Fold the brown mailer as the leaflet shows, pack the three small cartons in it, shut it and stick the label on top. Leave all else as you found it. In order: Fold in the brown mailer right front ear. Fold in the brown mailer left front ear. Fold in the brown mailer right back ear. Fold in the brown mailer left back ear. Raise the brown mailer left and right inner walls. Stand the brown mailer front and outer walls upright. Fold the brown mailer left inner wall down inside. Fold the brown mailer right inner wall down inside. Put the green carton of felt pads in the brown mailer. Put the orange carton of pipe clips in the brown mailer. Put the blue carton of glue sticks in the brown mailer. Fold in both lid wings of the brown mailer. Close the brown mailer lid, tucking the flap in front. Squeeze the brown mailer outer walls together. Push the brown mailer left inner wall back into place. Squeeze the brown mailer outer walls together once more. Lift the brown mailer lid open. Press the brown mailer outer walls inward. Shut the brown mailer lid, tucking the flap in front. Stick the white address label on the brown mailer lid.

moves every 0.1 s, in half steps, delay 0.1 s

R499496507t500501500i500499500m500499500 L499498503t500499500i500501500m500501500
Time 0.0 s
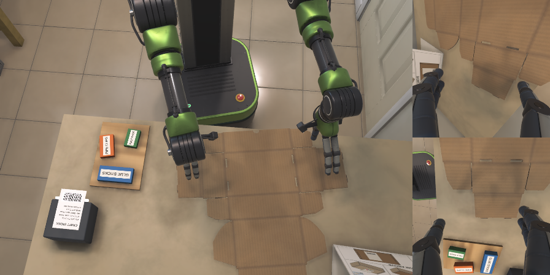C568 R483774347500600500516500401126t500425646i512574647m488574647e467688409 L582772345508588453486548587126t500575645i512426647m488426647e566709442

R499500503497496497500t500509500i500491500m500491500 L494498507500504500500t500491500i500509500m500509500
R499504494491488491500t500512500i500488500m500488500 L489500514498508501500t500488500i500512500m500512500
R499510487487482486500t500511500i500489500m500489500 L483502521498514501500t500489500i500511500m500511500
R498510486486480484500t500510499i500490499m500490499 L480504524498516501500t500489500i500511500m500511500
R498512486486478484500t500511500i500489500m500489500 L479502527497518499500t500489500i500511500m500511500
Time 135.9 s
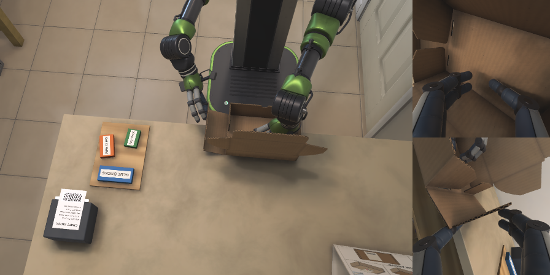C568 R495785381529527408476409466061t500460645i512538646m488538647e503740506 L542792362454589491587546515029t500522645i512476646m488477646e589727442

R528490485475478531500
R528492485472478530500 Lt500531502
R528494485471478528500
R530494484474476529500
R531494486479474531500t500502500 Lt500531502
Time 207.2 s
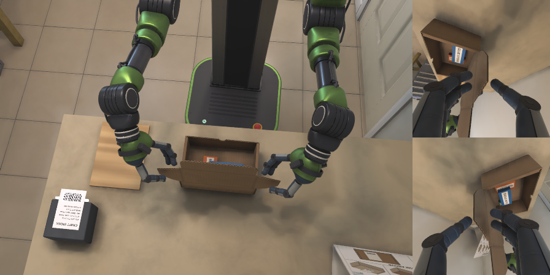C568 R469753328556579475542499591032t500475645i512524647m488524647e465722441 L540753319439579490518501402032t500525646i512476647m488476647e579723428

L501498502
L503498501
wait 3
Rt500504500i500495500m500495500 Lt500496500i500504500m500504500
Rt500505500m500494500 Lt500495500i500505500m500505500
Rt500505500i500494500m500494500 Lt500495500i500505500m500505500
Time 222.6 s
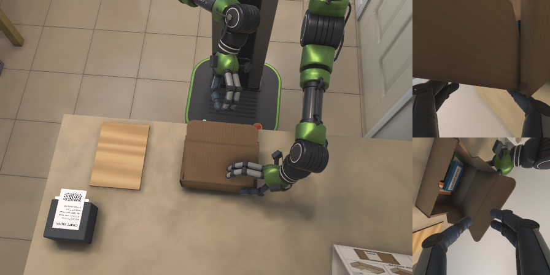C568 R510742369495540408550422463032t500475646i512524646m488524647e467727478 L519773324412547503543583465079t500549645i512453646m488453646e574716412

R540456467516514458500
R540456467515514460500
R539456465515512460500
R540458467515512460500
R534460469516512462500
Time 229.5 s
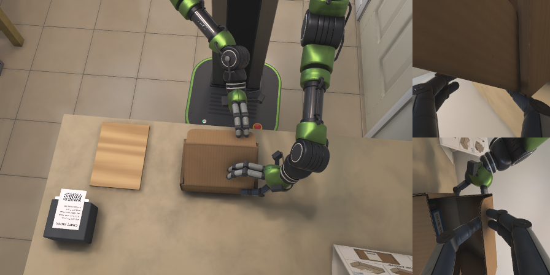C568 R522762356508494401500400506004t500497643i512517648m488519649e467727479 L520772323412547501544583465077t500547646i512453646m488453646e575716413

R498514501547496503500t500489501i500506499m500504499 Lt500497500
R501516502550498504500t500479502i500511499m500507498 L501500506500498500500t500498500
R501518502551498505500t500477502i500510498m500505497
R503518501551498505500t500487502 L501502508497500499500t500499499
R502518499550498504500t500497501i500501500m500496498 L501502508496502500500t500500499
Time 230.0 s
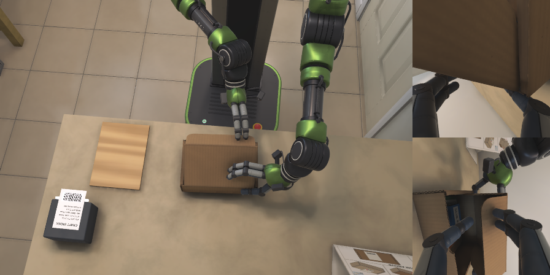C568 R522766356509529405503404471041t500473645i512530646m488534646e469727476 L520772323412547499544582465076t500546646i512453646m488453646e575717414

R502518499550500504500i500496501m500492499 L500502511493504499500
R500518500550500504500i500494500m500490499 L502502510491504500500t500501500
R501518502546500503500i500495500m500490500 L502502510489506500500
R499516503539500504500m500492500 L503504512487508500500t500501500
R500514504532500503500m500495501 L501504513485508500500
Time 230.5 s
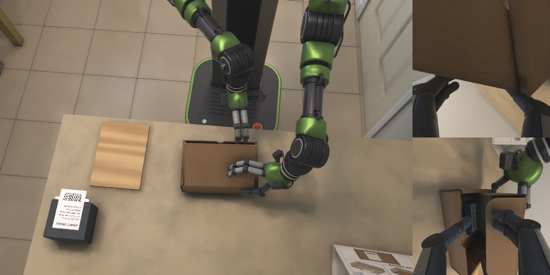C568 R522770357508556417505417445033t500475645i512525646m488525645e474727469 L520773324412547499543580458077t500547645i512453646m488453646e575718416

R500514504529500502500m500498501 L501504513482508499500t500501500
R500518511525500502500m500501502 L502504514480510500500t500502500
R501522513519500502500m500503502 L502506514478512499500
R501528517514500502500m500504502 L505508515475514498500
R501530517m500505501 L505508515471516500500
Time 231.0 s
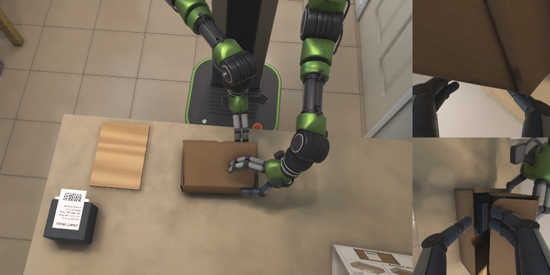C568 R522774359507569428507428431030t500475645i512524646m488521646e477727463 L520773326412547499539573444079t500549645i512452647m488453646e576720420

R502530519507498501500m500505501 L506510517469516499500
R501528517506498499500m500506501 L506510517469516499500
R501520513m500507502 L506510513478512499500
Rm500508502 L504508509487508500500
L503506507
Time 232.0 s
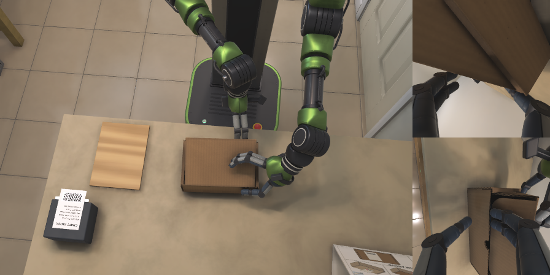C568 R522780363507573432507432427032t500475645i512524646m488525646e477727463 L521775328411546498533560427080t500549645i512451646m488453646e577722426

R499494507 L508512514472508497500
R496488520 L509516516465514496500
R489482534m500508501 L509518516463518497500
R479476545 L508518514465518496500i500505501
R469472547m500503500 L509516509468518497500
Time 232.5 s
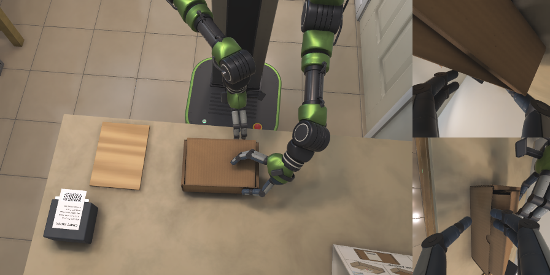C568 R521779366507573432507431428035t500475645i512524646m488530647e476727466 L522777329412547496527545415079t500549645i512452646m488453646e578723430

R462472546m500495499 L507514510471516498500
R461474540m500493499 L506512508475512498500
R466478531 L507516510481510498500
R477484522 L508518512487508495500i500505500
R488492512m500498500
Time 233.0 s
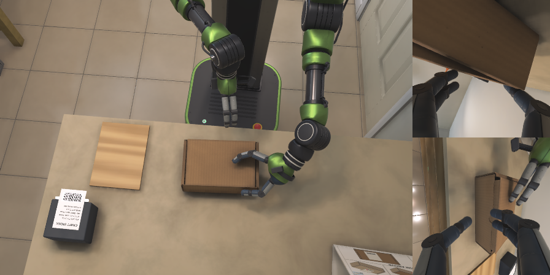C568 R514773374507573432507432427033t500475645i512524646m488526647e471727475 L523776329411545496520530407080t500549645i512451647m488453646e579723431

L507520510498504495500
R501498502 L505516506505498496500i500506499
L503512503514494496500
L502506499518492496500i500508500
L500496496521490497500i500509500
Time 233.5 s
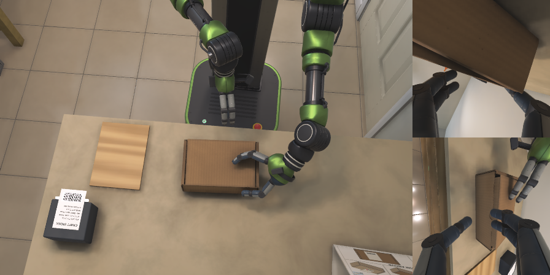C568 R513773375507573432507432427032t500475645i512524646m488525647e470727476 L523778329411546496523537410080t500549645i512450646m488453646e578723430

L498482490522488499500
L494472487522488501500
L493466485524486500500i500497500
L495470489522488501500i500495500
hold
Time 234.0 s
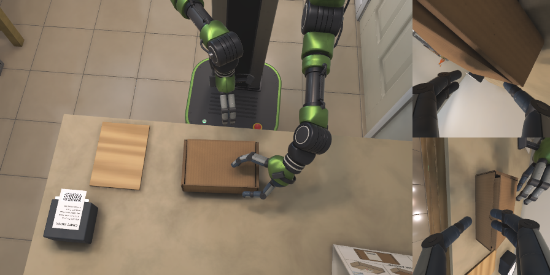C568 R513773375507573432507432427032t500475645i512524646m488525647e470727476 L522773326412547496530550419077t500549645i512456646m488453646e578722428

hold
L500496500
hold
hold
R497500479
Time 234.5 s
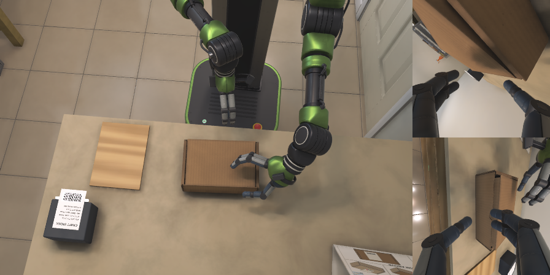C568 R513773375507573432507432427032t500475645i512524646m488525647e470727477 L522772326412547496532554422079t500549645i512453646m488453646e577722426

R494502459503502501500
R492502440
R492504433503502501500
R494512443
R495520456
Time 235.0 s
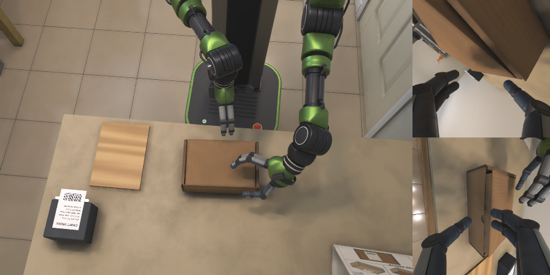C568 R512774365506574433507433426032t500475645i512524646m488525647e473727470 L522772326412547496532554422079t500549645i512453646m488453646e577722426

R497526475
R498526486500500500500
R498524495
R499520498
R499518498
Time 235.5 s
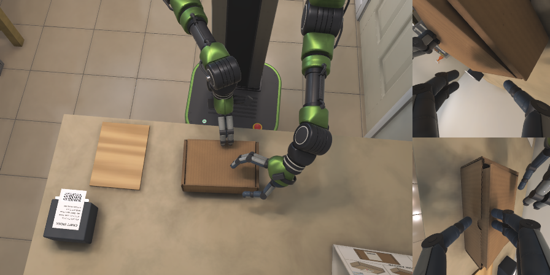C568 R511778360506574433507432427034t500475645i512526646m488526646e475727464 L522772326412547496532554422079t500549645i512453646m488453646e577722426

R499516498
Rm500497500
Ri500495500m500496500
Rm500495500
Ri500494500
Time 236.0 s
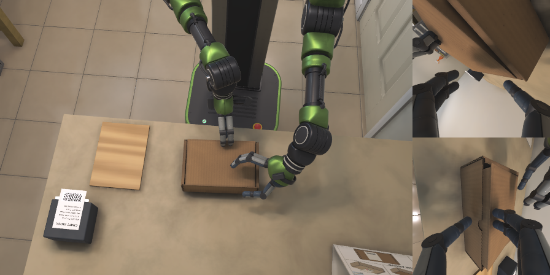C568 R511778360507573432507431428036t500475645i512528646m488528646e475727465 L522772326412547496532554422079t500549645i512453646m488453646e577722426

R501504502i500493500m500494500 L499500498506496499500
R503490503 L498500495518492501500
R516476501i500492500m500493500 L497502493527486501500
R535466500500500500500 L498500490531484501500
R550466499496500500500 L499500492534482502500
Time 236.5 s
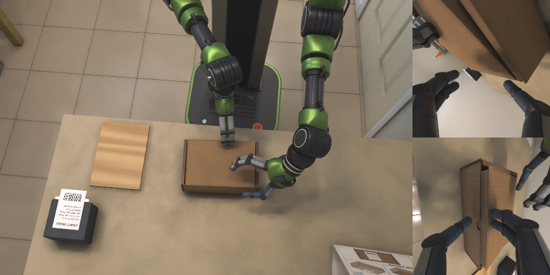C568 R513776360506574433507433427031t500475645i512523647m488523647e476727464 L522772324412547496536562430079t500549645i512453646m488453646e577721424

R556476499493500499500i500501500m500501500 L499498492536482501500
R552486498491500500500i500504500m500503500 L498500495536482501500
R546492495493500499500 L498500495536482501500
R533496491495500498500m500502500 L497500497535482500500
R522498486 L496498502533482500500
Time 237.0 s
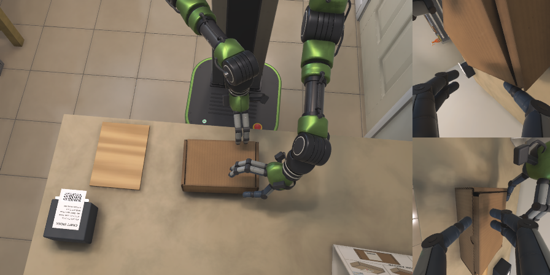C568 R523772359506570429506429430032t500475645i512524647m488523647e478726461 L521773323412547497542577453079t500549645i512453646m488453646e576719418

R510500484497500499500m500501500 L498498505527486501500
R503498483
R500496487
R499492492497500499500
R500484496494500501500 Lt500499500
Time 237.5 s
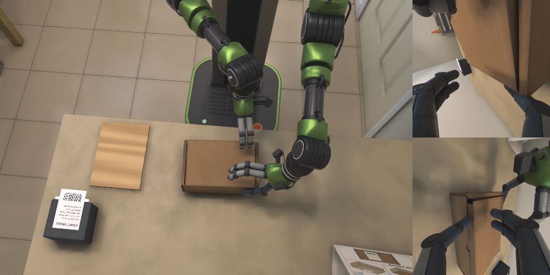C568 R525772355507570428506428431034t500473646i512524647m488524647e480726459 L521772323412547497545583468079t500550645i512453646m488453646e575717415

R498474496491500500500
R499466498487500500500 L498498505
R499460498486500498500
R501456497484500499500t500504500
R499450494481500498500
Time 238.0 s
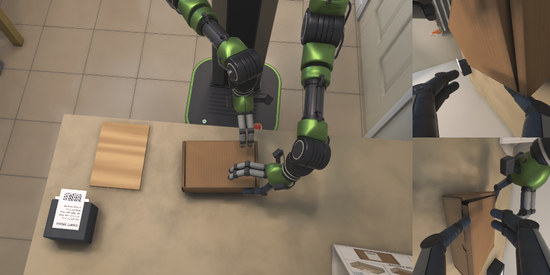C568 R525766355507564424506424436035t500472646i512524647m488525647e479726460 L521772323412547497545583468079t500549645i512453646m488453646e575717415

R498450490481500498500t500504499 Lt500498500
R497452488481500498500t500504499
R499456494484500499500t500504499
R499460507t500501500
R501466526t500499500 Lt500501500
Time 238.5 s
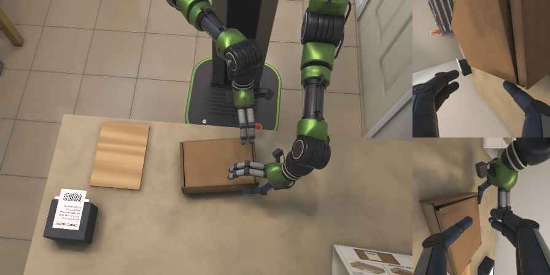C568 R525756352508555417505416445031t500476645i512524647m488525647e478726462 L521772323412547497545583468078t500548645i512453646m488453646e575717415

R501474546500500500500t500498500
R502484548
R500492533503500501500
hold
hold
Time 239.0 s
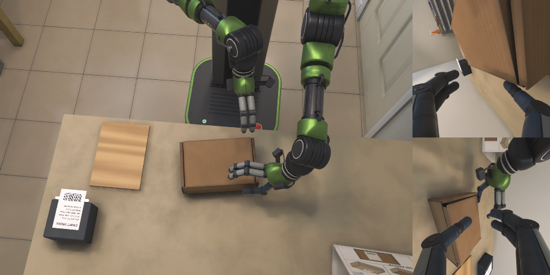C568 R525752360507555417505416445033t500475645i512524647m488525647e476727467 L521772323412547497545583468079t500549645i512453646m488453646e575717415

hold
hold
R487524506509498500500
R474552510519498502500
R459580512529496502500
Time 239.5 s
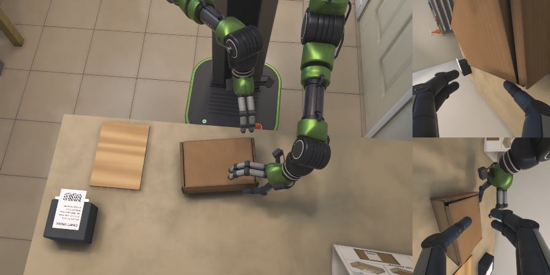C568 R524754360508557418505418443033t500475645i512524647m488525647e476727467 L521772323412547497545583468079t500549645i512453646m488453646e575717415

R455592512535496504500
R458588510530496504500
R468578508523498503500
R480564505514498502500
R490550502
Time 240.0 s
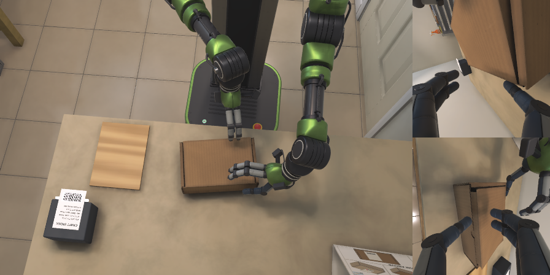C568 R516774362508573432509432427033t500475645i512524647m488525647e476727465 L521772323412547497545583468079t500549645i512453646m488453646e575717415

R496538502504500500500
R496528502
R498518501
hold
Ri500497500m500497500
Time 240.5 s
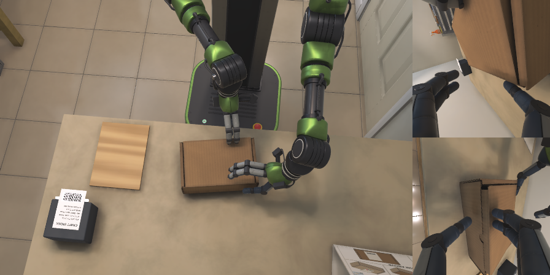C568 R516778362508573433509432427036t500475645i512527647m488527647e476727464 L521772324412547497545583468079t500549645i512453646m488453646e575717415

R497512499i500496500
Ri500495500m500495500
hold
R494500501503498501500t500508500i500499500m500499500 L504498500t500491500i500509500m500509500
R487480501503496501500t500511500 L512498501497498499500t500487500i500513500m500513500
R475464498500488504500t500511500i500499500 L519498502495496498500t500488500i500512500m500512500
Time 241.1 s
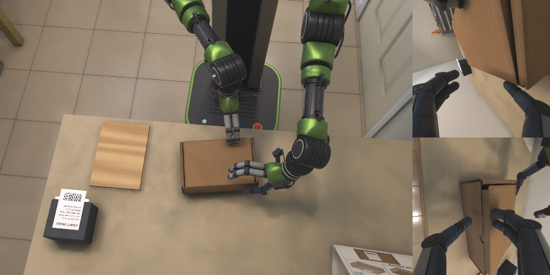C568 R516778362509573432509432427034t500476645i512528647m488528647e475727465 L521772323412547497545583468076t500547645i512455646m488454646e575717415

R457450493492478506500t500501499i500495499m500495499 L524496504493496499500t500488500i500512500m500512500
R445454490486466508500t500503498i500491498m500491498 L529496506493496499500t500488500i500512500m500512500
R439466486484460509500t500503500i500497500m500497500 L536496506490496498500t500488500i500512500m500512500
R437478482483456510500t500502501i500491501m500491501 L540496506490496498500t500488500i500512500m500512500
R436486481483456510500t500502501i500490501m500490501 L547498507488494497500t500488500i500512500m500512500
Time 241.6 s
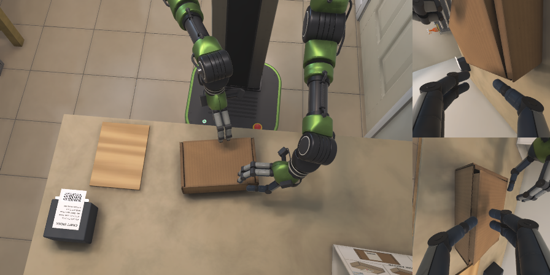C568 R506770359519569431526428435018t500486644i512522646m488521646e473727469 L527772323412547492547581465033t500526645i512475646m488475646e578720420

R437492478481456511500t500507497i500493498m500493498 L550500508486492498500t500488500i500512500m500512500
R439492477481456511500t500501500i500497499m500497499 L550506514483492497500t500496499i500503499m500503499
R439494477482456513500t500502499i500497499m500497499 L548508518481492498500t500498500i500502500m500502500
R438498480482456513500t500508497i500491498m500491498 L543514522481492498500t500497499i500502499m500503499
R437500478481456511500t500499501i500501501m500501501 L538516525481490498500t500490497i500507498m500508498
